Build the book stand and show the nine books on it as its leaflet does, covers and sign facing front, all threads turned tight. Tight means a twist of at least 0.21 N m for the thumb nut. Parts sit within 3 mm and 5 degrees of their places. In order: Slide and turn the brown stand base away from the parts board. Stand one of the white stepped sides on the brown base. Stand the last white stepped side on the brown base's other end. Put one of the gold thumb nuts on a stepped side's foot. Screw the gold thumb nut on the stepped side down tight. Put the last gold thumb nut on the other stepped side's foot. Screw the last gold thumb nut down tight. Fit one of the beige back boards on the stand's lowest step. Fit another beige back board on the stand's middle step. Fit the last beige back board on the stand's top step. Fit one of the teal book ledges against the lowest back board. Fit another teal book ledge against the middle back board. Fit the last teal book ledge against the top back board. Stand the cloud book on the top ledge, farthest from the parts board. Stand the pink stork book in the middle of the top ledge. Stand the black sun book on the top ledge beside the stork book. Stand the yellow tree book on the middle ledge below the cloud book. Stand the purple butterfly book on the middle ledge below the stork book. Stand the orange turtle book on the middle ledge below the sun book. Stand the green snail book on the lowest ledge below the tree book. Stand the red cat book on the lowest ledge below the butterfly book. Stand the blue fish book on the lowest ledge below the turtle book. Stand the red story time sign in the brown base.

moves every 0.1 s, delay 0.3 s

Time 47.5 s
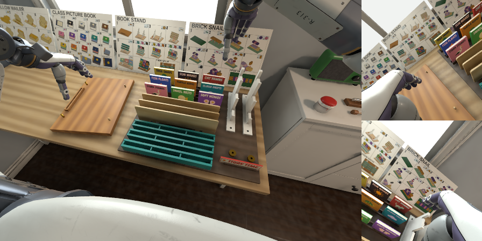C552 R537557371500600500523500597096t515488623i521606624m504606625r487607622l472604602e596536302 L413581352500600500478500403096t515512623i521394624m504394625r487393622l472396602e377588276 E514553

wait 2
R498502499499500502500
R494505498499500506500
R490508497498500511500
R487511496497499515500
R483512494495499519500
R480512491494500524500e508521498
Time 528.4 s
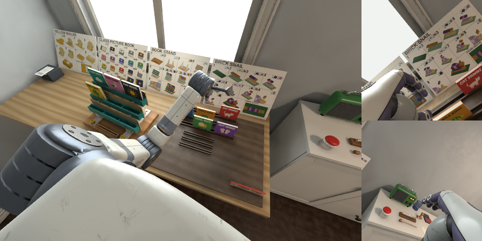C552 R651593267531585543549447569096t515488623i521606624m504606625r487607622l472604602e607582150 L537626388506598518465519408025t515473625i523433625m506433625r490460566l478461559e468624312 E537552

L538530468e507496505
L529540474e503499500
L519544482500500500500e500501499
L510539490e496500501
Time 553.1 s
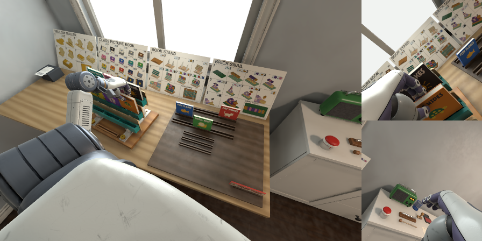C552 R651593267531585543549447569096t515488623i521606624m504606625r487607622l472604602e607582150 L433624384505599516452517414007t515465624i523443625m506444625r489457556l478458551e417622287 E537552

L501501499
L500503500499500499500
L498504501
L498505501499500498500
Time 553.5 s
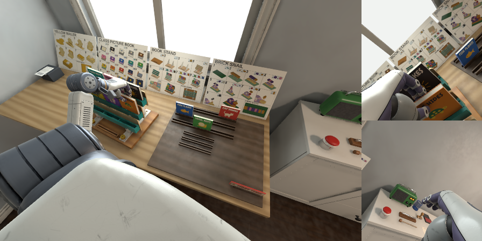C552 R651593267531585543549447569096t515488623i521606624m504606625r487607622l472604602e607582150 L434625383505599516452517414007t515465624i523443625m506444625r489457556l478458551e417622286 E537552

L498505501
L498506501499500499500
L498506501499500499500
L499506500
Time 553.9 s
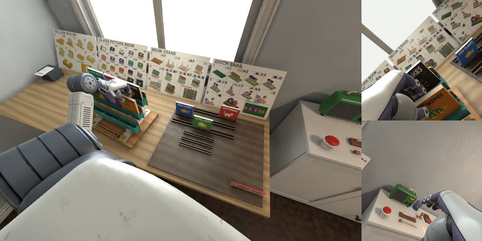C552 R651593267531585543549447569096t515488623i521606624m504606625r487607622l472604602e607582150 L433626383506599515452516414007t515465624i523443625m506444625r489457556l478458551e417622286 E537552

L499505500500500499500
L499505500500500499500
L499505500
L500504500
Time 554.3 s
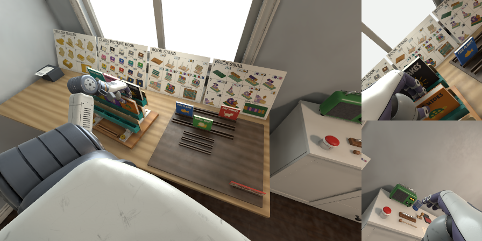C552 R651593267531585543549447569096t515488623i521606624m504606625r487607622l472604602e607582150 L433629384508599514452516414007t515465624i523443625m506444625r489457556l478458551e418623286 E537552

hold
hold
Lt500491497i499504498m500506497
L499501499t500499500i500501500m500501500
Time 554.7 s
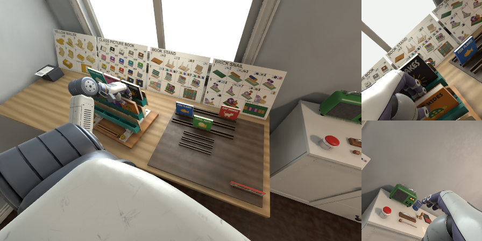C552 R651593267531585543549447569096t515488623i521606624m504606625r487607622l472604602e607582150 L432631384509599514453517414007t515465624i523443625m506444625r489457556l478458551e418623285 E537552

Lt500502500i500498500m500498500
L499501498t500503500i500496500m500496500
Lt500504500i500495500m500495500
Lt500503500
Lm500497500r500500501l500500501
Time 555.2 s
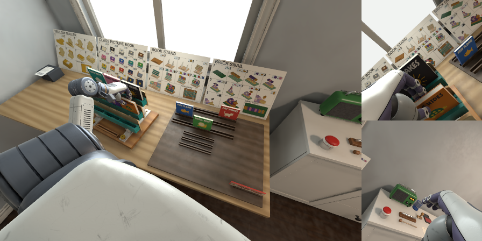C552 R651593267531585543549447569096t515488623i521606624m504606625r487607622l472604602e607582150 L432631384508599514453517414010t515467624i523442625m506442625r489457556l478458551e418623285 E537552

Li500499500r500500503l501502502
Lr500501503l501502503
Ll500501502
Lr500500502l500500502
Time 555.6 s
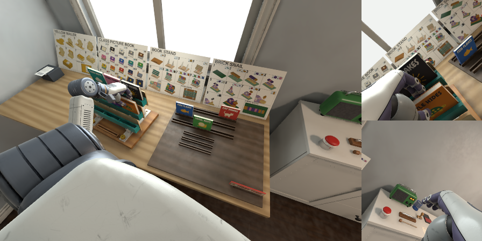C552 R651593267531585543549447569096t515488623i521606624m504606625r487607622l472604602e607582150 L432631383508599514453517414018t515470624i523437625m506437625r489458556l478458551e418623284 E537552

L500494500r500500502
L500483500l501500502
L501470500r500500502l501501502
L502459500m500499500r500500502l501501502
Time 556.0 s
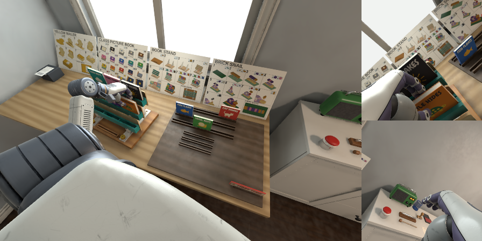C552 R651593267531585543549447569096t515488623i521606624m504606625r487607622l472604602e607582150 L432631383508599514453517414019t515471624i523436625m506437625r490458560l478460555e418623284 E537552

L507454500t500503500i500497500m501497500r500500502l500500502
L514454500r500500502l500500502
L526463499500499500500
L540473498500498500500r500500501l501500501e506496522
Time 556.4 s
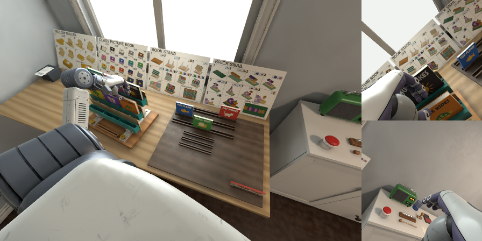C552 R651593267531585543549447569096t515488623i521606624m504606625r487607622l472604602e607582150 L433618383508599515453517414020t515471624i523436625m506436625r490458563l479461557e415621288 E537552

L552487497500497500500r500501501
L558501497500497499500
L558513496500497499500r500501501l500500501
L557520496r500501501
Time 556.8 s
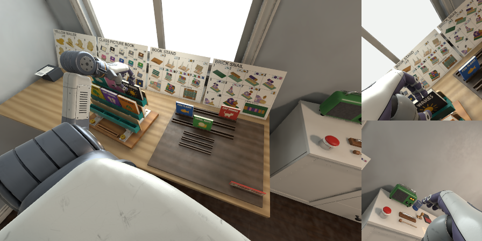C552 R651593267531585543549447569096t515488623i521606624m504606625r487607622l472604602e608582150 L445604383508599515454517413025t514473624i523433625m507434625r490458564l479461559e414616297 E537552

L555523497501498500500
L555526497501497500500
L555527497
L555527497500497499500
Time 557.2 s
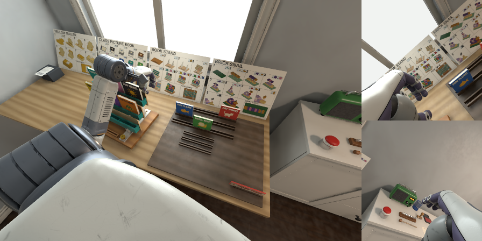C552 R651593267531585543549447569096t515488623i521606624m504606625r487607622l472604602e607582150 L468610382508599515457517411025t514473624i523433625m507434625r490460566l478461560e420619301 E537552

L553527497500497499500e536514497
L553527497501497500500e538513495
L554527497501498500500
L554527497501498500500
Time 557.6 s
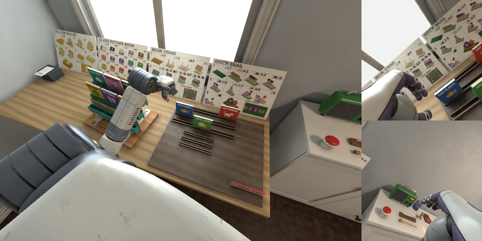C552 R651593267531585543549447569096t515488623i521606624m504606625r487607622l472604602e607582150 L490620381507598516462517409025t514473624i523433625m507434625r490460566l478461560e431625301 E537552

L553527496500498500500
L553528496501497499500
L549531497501497499500e527503498
L541537497e515501501
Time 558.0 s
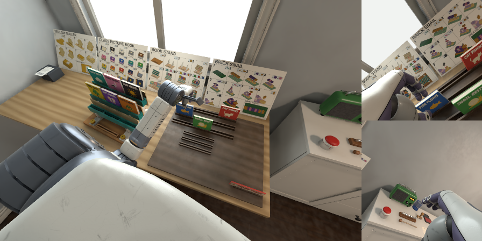C552 R651593267531585543549447569096t515488623i521606624m504606625r487607622l472604602e607582150 L511631381506598517464518408025t514473624i523433625m507434625r490460566l478461560e447629300 E537552

L527536499500499500500e507500499
L513532499e503502494
L504521500
hold
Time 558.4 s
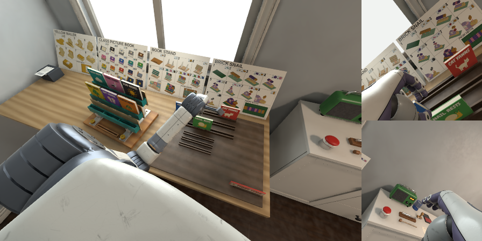C552 R651593267531585543549447569096t515488623i521606624m504606625r487607622l472604602e607582150 L529644380506598518467519407025t514473624i523433625m507434625r490460566l478461560e458631299 E537552

L499502500
hold
hold
hold
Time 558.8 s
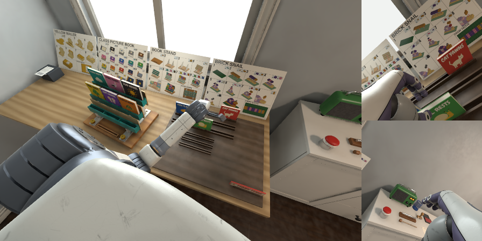C552 R651593267531585543549447569096t515488623i521606624m504606625r487607622l472604602e607582150 L532652380506598517468518407025t514473624i523433625m507434625r490460566l478461560e459631297 E537552

L500500500
hold
L500500501
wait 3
L500507500501499500500e495499502
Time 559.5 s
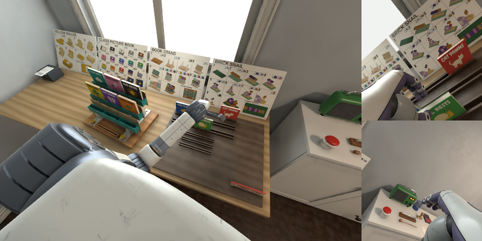C552 R651593267531585543549447569096t515488623i521606624m504606625r487607622l472604602e607582150 L532652380506598517468518407025t514473624i523433625m507434625r490460566l478461560e459631297 E537552

L500514500e494499502
L499519500
L500517501t501495500i500504500m500504500
L501515500
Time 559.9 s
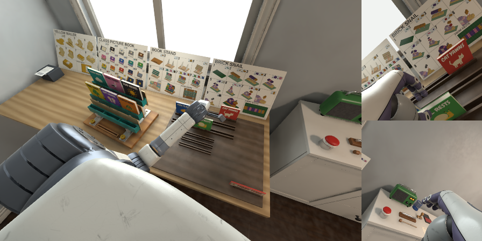C552 R651593267531585543549447569096t515488623i521606624m504606625r487607622l472604602e607582150 L532653380506598518468519407025t514473624i523433625m507434625r490460566l478461560e458631298 E537552

L501512500t500495500i500505500m500504500
L500507499t500496500i500505500m500504500
Lt500496500i500505500m500504500
Lt500496500i500505500m500505500
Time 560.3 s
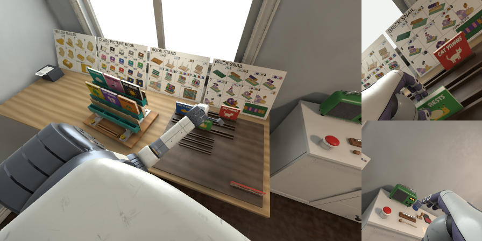C552 R651593267531585543549447569096t515488623i521606624m504606625r487607622l472604602e607582150 L532660380506598518469519407017t515469624i523437625m507437625r490460566l478461560e457631297 E537552

Lt500501500i500505500m500505500
Lt500497499i500502499m500501499
L500501500500500501500t501489496i499504498m499503498r500500498l501500498
Lt502481494i499506497m499505497r500500497l501500497
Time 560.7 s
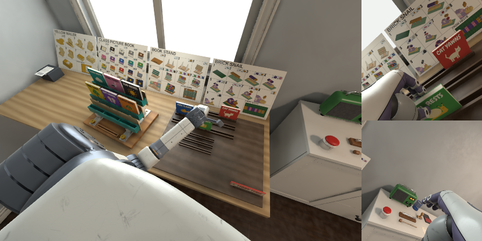C552 R651593267531585543549447569096t515488623i521606624m504606625r487607622l472604602e607582150 L531661380506598518469519407010t515466625i524442626m507441625r490460566l478461560e457632296 E537552

Lt502481493i498508497m499507497r500500497
Lr500500497l501500497
Lt502483494i498509497r500500497
Lm500508496r500500497l501500498
